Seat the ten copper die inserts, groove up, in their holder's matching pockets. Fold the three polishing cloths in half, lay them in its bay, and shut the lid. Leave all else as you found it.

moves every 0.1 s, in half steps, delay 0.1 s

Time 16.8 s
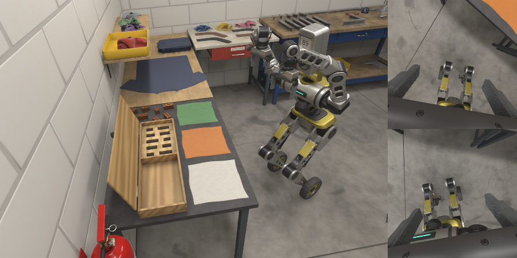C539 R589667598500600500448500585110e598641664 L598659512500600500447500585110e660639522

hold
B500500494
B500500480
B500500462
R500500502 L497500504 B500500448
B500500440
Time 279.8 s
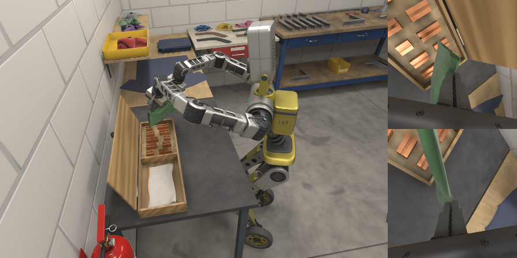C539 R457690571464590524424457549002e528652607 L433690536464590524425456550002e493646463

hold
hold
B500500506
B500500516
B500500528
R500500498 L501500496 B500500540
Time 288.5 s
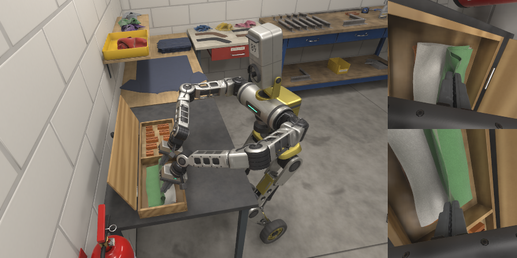C539 R447728469447585492416447488002e482670544 L454729427447585493416447487002e549663411

R524520502501500496500 L526520503499500496500
R526514503501500496500e500500500 L526514503499500496500
R528508505e500494502 L526508503501500496500
R524504504500500498500 L524504504
R516504503500500498500 L518502503
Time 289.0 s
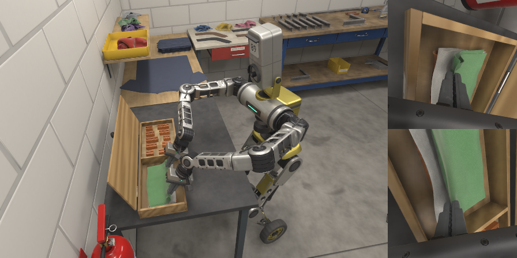C539 R455732470450586493415449488002e482671545 L461733428450586493415450488002e552663408

R508502501
hold
L500500500
hold
R500500500500500500514 L500500500500500500514
hold
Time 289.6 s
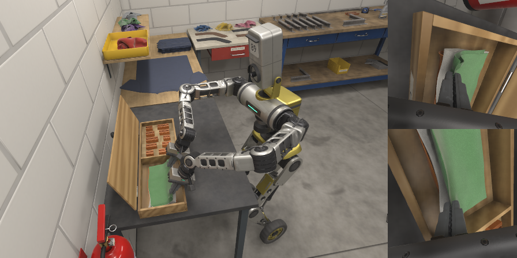C539 R456733470450587493414450488011e482671545 L462733428450586493414450488010e553662407

hold
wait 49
R500498500 L502498500
R506490501500500498500 L506490501500500498500
R514476503 L514478503
R522462504500500498500 L522462504500500498500
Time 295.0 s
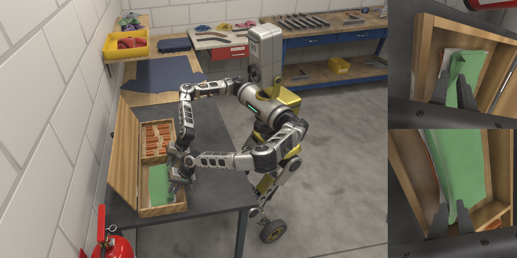C539 R457731470451587493414451488016e482671545 L463731428451587493414450487016e554662407

R528452505501500496500 L528450503501500496500
R528444505501500494500 L528444505501500494500
R527444507501500494500 L525444509501500494500
R523442508501500496500 L521444510501500494500
R517444509501500496500e504464509 L517444509
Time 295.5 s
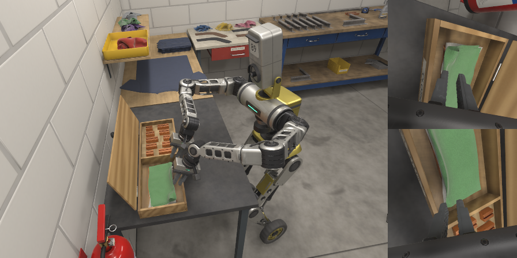C539 R464717472454589493412454487016e482665547 L470717430454589494412454487016e559655404

R511454508501500496500e504468509 L513454508501500496500
R507468507e503480507 L509466506
R504484503500500498500e500496500 L504484503
L502496500
R500500500
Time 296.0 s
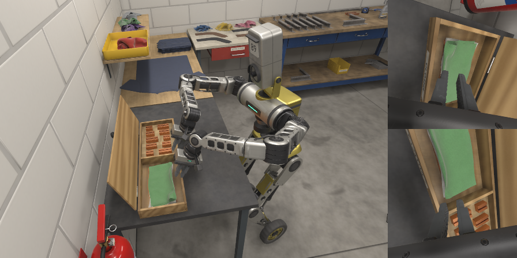C539 R466708473457590493411456487016e482658549 L472708431456590494411456487016e561650404

hold
R500500502500500500540 L500498502498502500528
R494494509 L499492508496506499500
R488488520 L495484513494512499500
R479476535500500502500 L492474523490520498500
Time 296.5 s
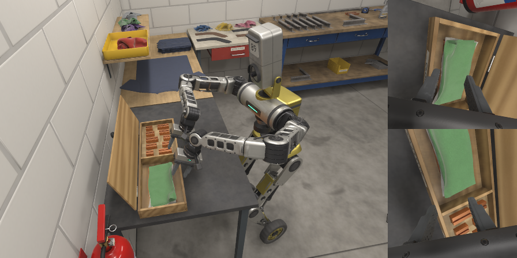C539 R466707475457590493411456487056e482659550 L472707432456590494411456491044e561649405

R473470548 L490464533488526500500
R467466555499500504500 L491460537486528499500
R467464557 L491460537486528499500
R467464557 L489462537486528497500
R467464555502500502500e507484552 L489462535486528497500
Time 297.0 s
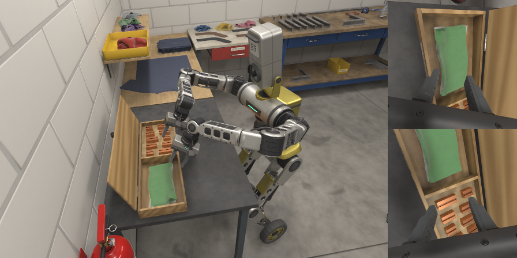C539 R457698490455589493412454487056e482656566 L470697442456589494412458521044e557644411

R467464555499500504500e508484552 L489462535486528499500
R469464555499500504500 L489462535486530499500
R469466557 L487466538484530499500
R467466555502502502500 L485470538484528499500
R464466552499502504500 L482476539486528499500
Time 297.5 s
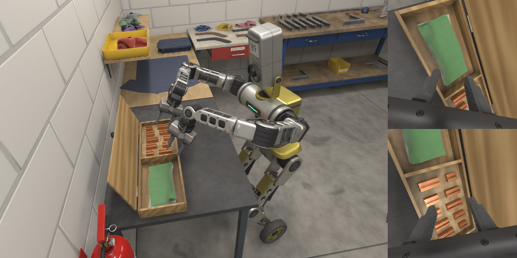C539 R449689504452588493413452487056e484654577 L467688451455589493420463547044e554641416

R460468550499500504500 L480482541486528499500e479488535
R455472546 L480484541484528499500
R448476541500500502500 L480484541484528499500
R440480536 L480484541486528499500
R437482533500500502500 L478486543486528499500
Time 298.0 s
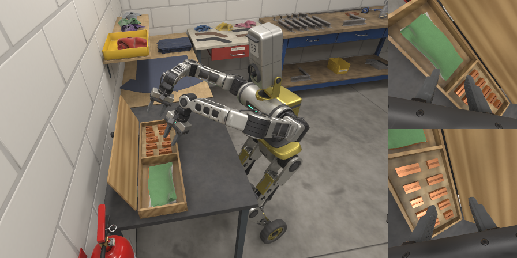C539 R437681516450586492414450488056e486654586 L462683462454589493435472571044e548638425

R437484531499500504500e503496505 L478486543486528501500
R435484531 L480484543484528501500
R435482531 L480484541484528499500
R436484529499500504500 L480484541486528499500
R435484531 L480486541486528499500
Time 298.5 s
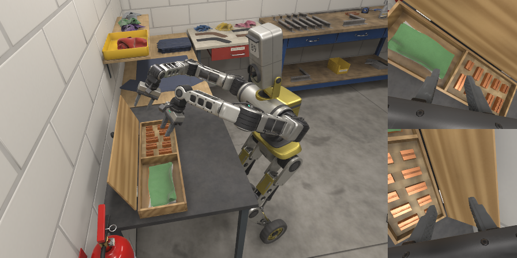C539 R420677525449586492415448488056e486653586 L456679474453588492457484589044e542638436

R435484531 L480484543484528499500
R437484531501500504500 L478484543484528499500
R440484529 L478486539486526501500
R453486522 L484490532490522500500
R469490513 L490492522492516500500
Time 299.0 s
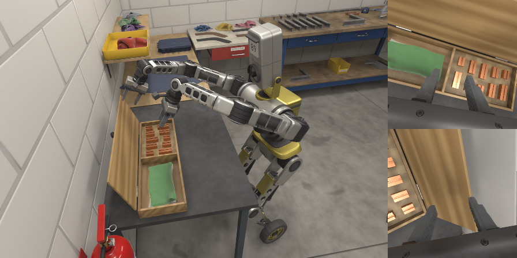C539 R403673533447584492417446488056e485653580 L451674485451587493481497598044e537639449

R484496507 L496496511
hold
L500500500500500500500
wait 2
L500500500
R498502500
R496504499
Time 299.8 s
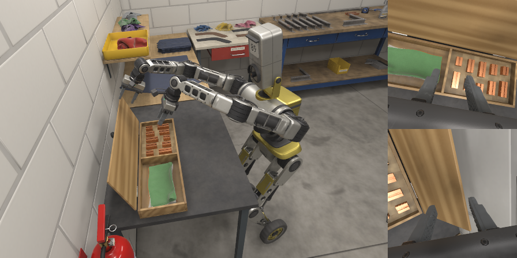C539 R400672535446584492417446488056e484652577 L450674487450587493486500599044e536639452

R494508499
R492508499
R492510499
R494510499
R494510499
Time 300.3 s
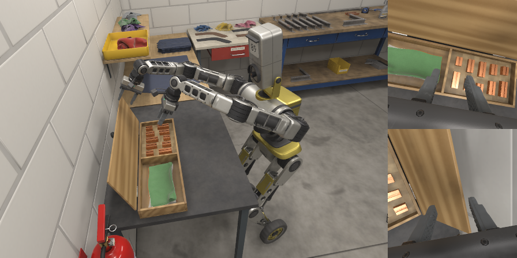C539 R398674534446584492417446488056e484653576 L450674487451587493486500599044e536639452

R492508499
R492508499
R494508499500500502500
R494508499
R492510500
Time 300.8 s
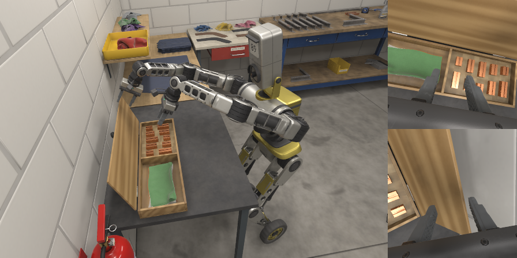C539 R397676534446584492417445488056e483654575 L450674487451587493486500599044e536639452

R492510499
R494510499
R494508499
R492508499
R492508499
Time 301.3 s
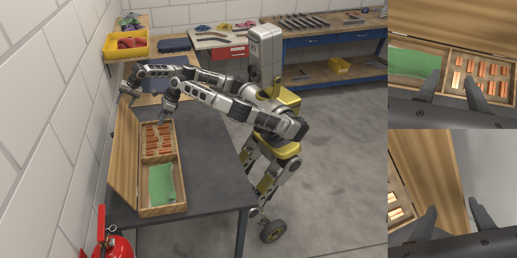C539 R395679534446584492417445488056e483656574 L450674487450587493486500599044e536639452

R494508501
R494508501
R492510499
R493508497
R494506499
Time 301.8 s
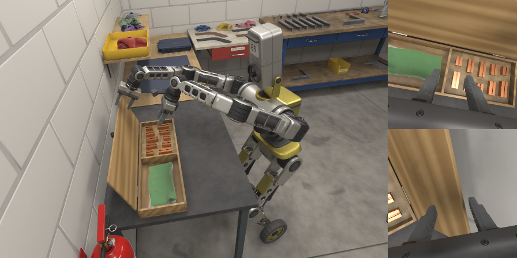C539 R393681534446584492417445488056e482657572 L450674487450587493486500599044e536639452

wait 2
R500500500
hold
R500500500500502500483
R502502500
R502502498500500500500
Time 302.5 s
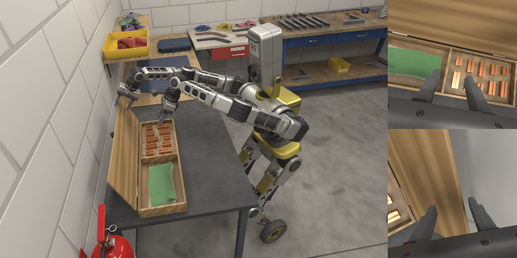C539 R392682533446584492417445488042e482657571 L450674487451587493486500599044e536639452

R506502499500498498500
R508502500
R510500502e502494511
R510498502e506492513
R512498502
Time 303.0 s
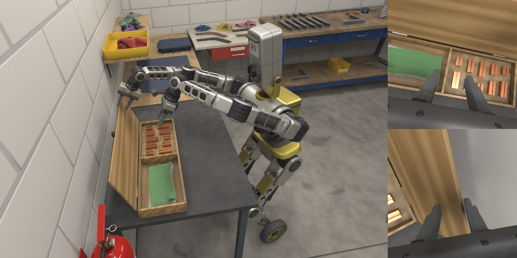C539 R393681534446584492417445488040e482656573 L450674487451587493486500599044e536639452

R512498502
R512498502
R510498502500500500495
R510498500
R512500500
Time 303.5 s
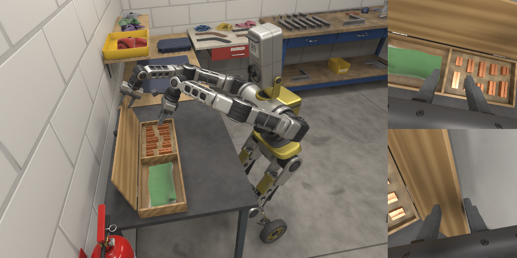C539 R396680534445583492417445488036e483656577 L450674487451587493486500599044e536639452

R510498502
R510498502
hold
hold
hold
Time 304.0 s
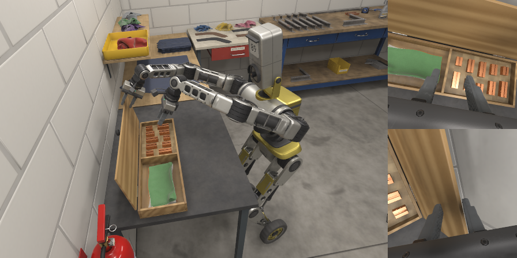C539 R399680534446584492417445488035e484656579 L450674487451587493486500599044e536639452

R508498501
R518496503500500500496
R524496504
R526496505
R528496503
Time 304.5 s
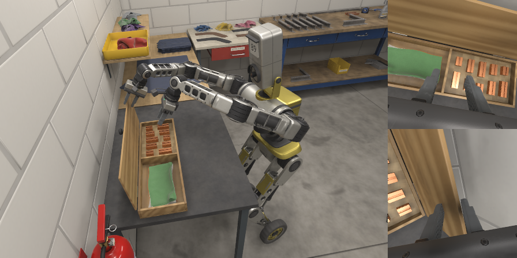C539 R403679535446584492417445488031e485656584 L450674487450587493486500599044e536639452

R532496504500500498496
R534498504
R533500506500500500496
R535502507
R536502505
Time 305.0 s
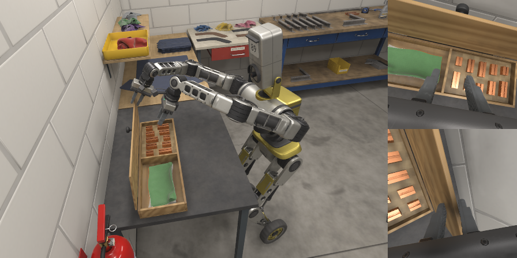C539 R412679536446584492417445488023e487656591 L450674487451587493486500599044e536639452

R538504505
R538506505498500502496
R538508505
R537512507500500502500e515502529
R537514507
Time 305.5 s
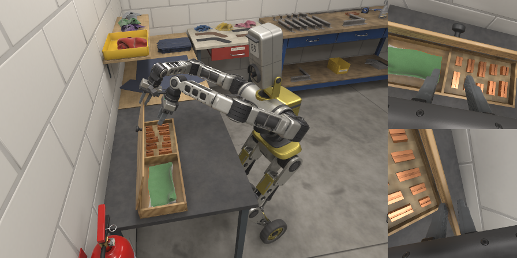C539 R421680538445583492418444488019e490658598 L450674487451587493486500599044e536639452

R538514505500500502500
R536516505499500504500
R536518505499500504496
R533518506
R531518506499500504500
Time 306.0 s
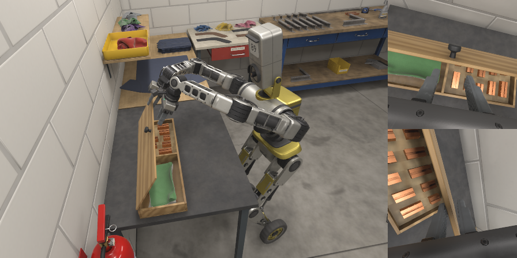C539 R432685539442581492420441488016e495661606 L450674487451587493486500599044e536639452

R528518503499500508500
R526516503498500510500
R522516504498500510500
R518514503499500508500
R512512502499500506500
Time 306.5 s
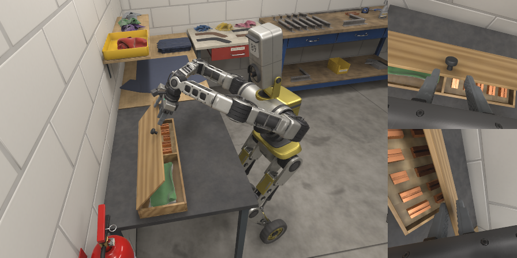C539 R439689540436576491424435489016e498663611 L450674487451587493486500599044e536639452

R510510502499500506500
hold
hold
hold
L494512499
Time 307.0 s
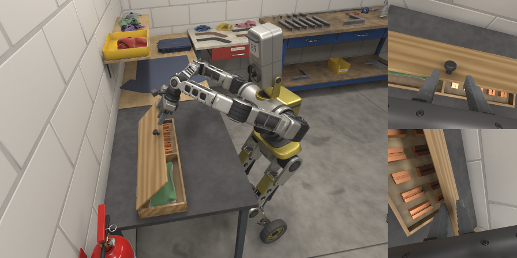C539 R440691540434574490426433489016e499665613 L450674487450587493486500599044e536639452

L489524496
L487530495
L487530495
L487530495
L489528496
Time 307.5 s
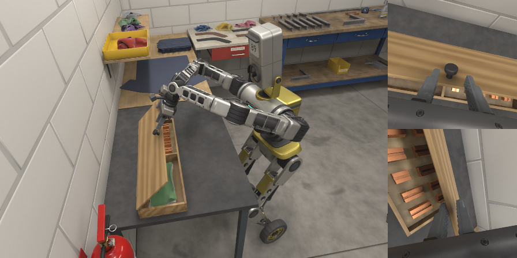C539 R440691540434574490426433489016e499665613 L446681486451587493486500599044e534643452

L493516497
hold
L500500500
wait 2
L498502500
L496504499
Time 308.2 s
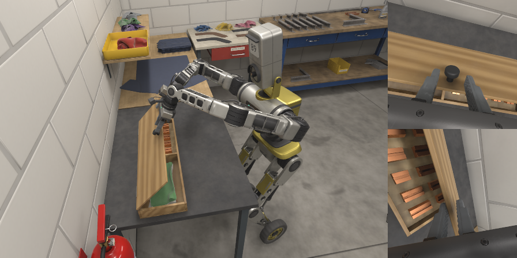C539 R440691540434574490426433489016e499665613 L445683485450587493486500599044e534644452

L496508499
L496510499
L496510499
L494510499
L494510499
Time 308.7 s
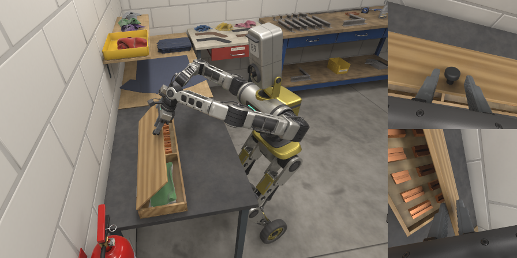C539 R440691540434574490426433489016e499665613 L444685485451587493486500599044e533646452

L494512499
L494510499
L494510499
L496510499
L496510499
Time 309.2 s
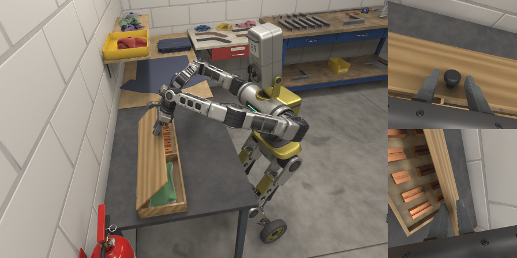C539 R440691540434574490426433489016e499665613 L443688485451587493486500599044e532648453

L496508499
L496506499
hold
hold
hold
L500500500500500500494
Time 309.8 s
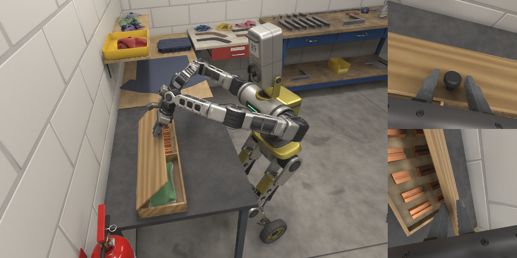C539 R440691540434574490426433489016e499665613 L442690485451587493486500599044e532649453

hold
L500500500500500500494
hold
L500500500500500500494
hold
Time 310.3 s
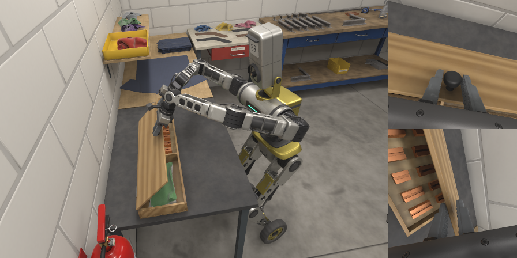C539 R440691540434574490426433489016e499665613 L442690485450587493486500599029e532649453

L500500498500500500494
hold
hold
hold
R500500500500500500515
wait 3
R504496499
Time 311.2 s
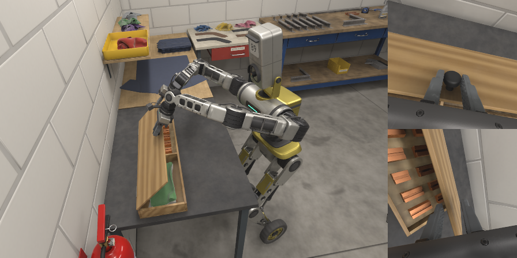C539 R440691540434574490426433489031e499665613 L442690485451587493486500599029e532648453

R512486500
R524472502
R535460507
R544460512500500498540
R549472523501500494540
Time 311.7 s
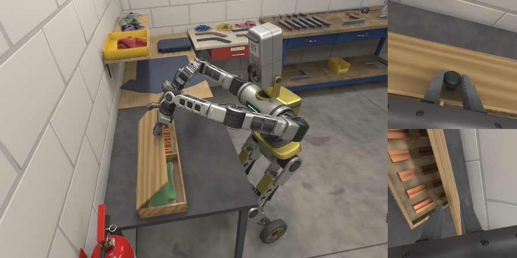C539 R446684541434574490426433489031e500664613 L442690485451587493486500599029e532649453

R553484532501500492538
R554490537502500490500
R556494539502500488500
R555496541502500488500
R555496541502500488500
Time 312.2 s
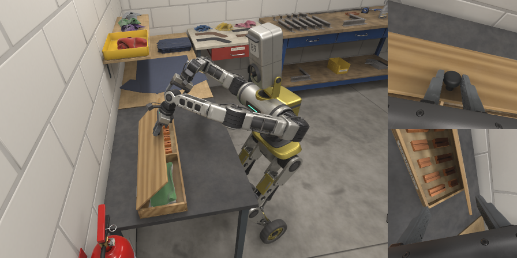C539 R461680551440580491421439489080e507665620 L442690485451587493486500599029e532649453

R553494541502500488500
R548496536502500490500
R538496527501500492500
R525498519
R511500508
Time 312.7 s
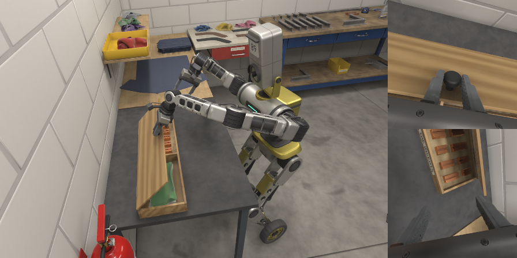C539 R474679560447584492417446488080e514668626 L442690485451587493486500599029e532649453

hold
hold
hold
L504502499
L508506500500500502500
L514510501499500504500
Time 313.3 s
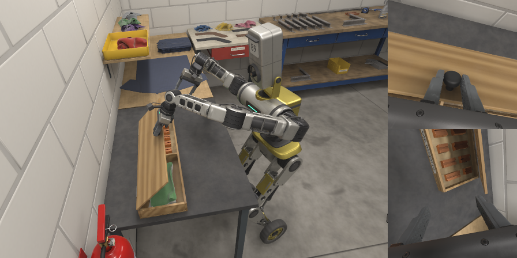C539 R475679560447585492416447488080e515668626 L443691485450586493486500599029e532648452

L518514501
L522518502499500504500
L524522502499500504500
L526526503499500504500
L526528503499500504500
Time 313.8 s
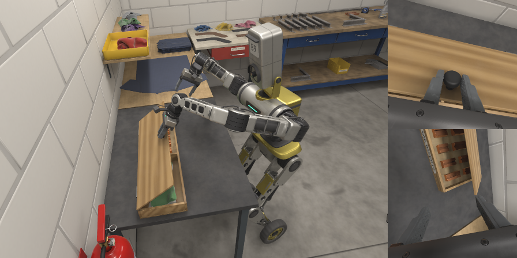C539 R475679560447585492416447488080e515668626 L448695486447585493486500599030e534647446

L526528503499500506500e509488483
L524530502499500506500
L522530502499500504500
L522530502499500504500
L520532502497500504500
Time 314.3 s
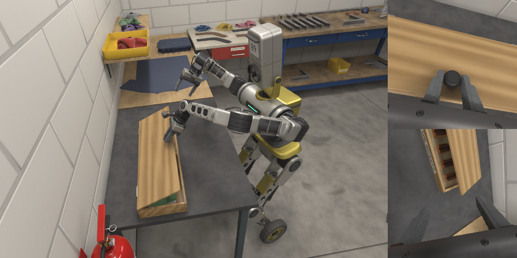C539 R475679560447585492416447488080e515669626 L455704487443582493486499599030e536645441

L518530501497500504500
L516528501499500504500
L514528501499500504500
L512526500499500504500
L512524500499500504500
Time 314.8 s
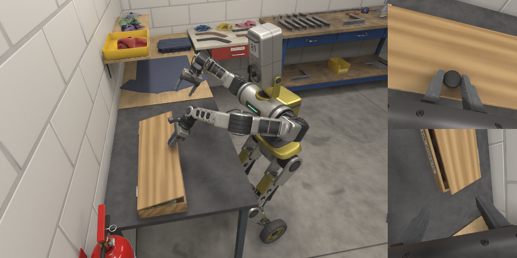C539 R475679560447585492416447488080e515669626 L458712487440579492486500599030e536646440

L510520500
L508516500500498502500
L506512499
L506508499
L504504499498500500500
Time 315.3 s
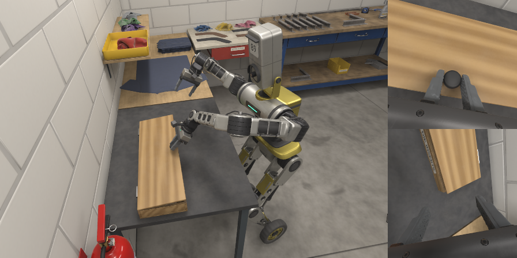C539 R474679560447585492416447488080e515669626 L460717488438578492486499599029e536648439

hold
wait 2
L502498498
L504502499
L504504499
L504506499
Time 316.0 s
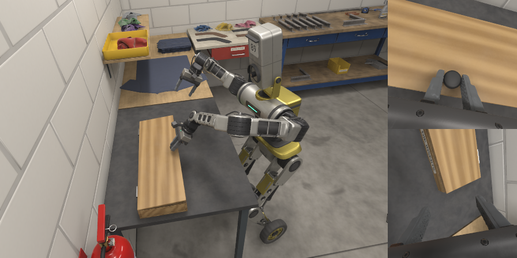C539 R474679560447585492416447488080e515669626 L460718488438578491486500599029e535648439

L504506499
L504506499
L504504499
L504502499
L504502499
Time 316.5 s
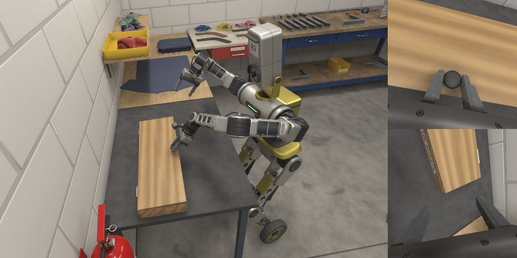C539 R474679560447585492416447488080e515669626 L461720488438578491486500599029e535649439

L504502499
L504502499
L504502499
L504502499
L504502499
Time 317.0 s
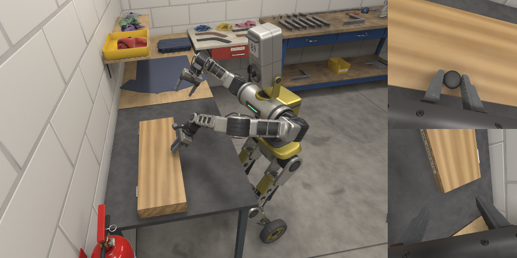C539 R474679560447585492416447488080e515669626 L461721488438578491486500599029e535650440

hold
L504502499
hold
hold
L504504499
hold
hold
L504506499
hold
hold
L500500500500500500500
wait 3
L500500500500500500525
hold
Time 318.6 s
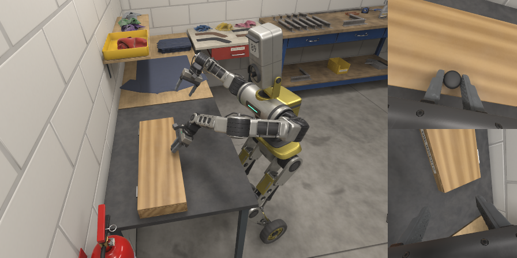C539 R475679560447585492416447488080e515669626 L461721488437577491486500599032e535650440

hold
hold
L504498501
L514490501500500498500
L526478503
L534464504
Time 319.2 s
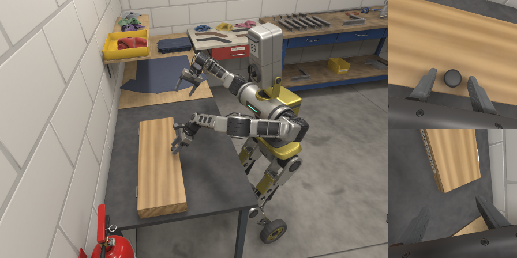C539 R475679560447585492416447488080e515669626 L463720488438578491486500599054e536648438

L540454501500500498535
L544452492501498496500
L546458482500500492500
L545460476500500490500
L546460472502500490500
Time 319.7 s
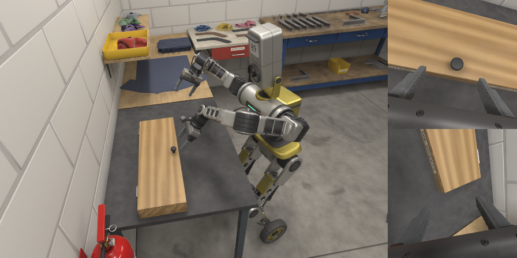C539 R475679560447585492416447488080e515669626 L473709486440579491486500599089e542640434

L546462472502500490500
L546462472502500490500
L546462472500500490500
L546462472500500490500
L546460472502498490500
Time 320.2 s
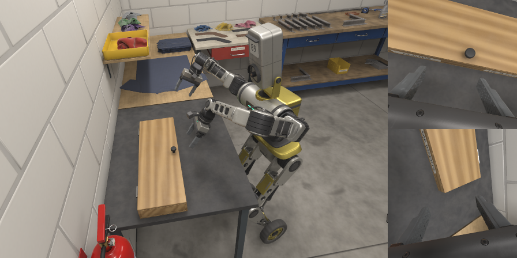C539 R475679560447585492416447488080e515669626 L485699479447585492486500599089e552634424

L544464474502498490500
L534472480501500492500
L521482488501500494500
L509492494
hold
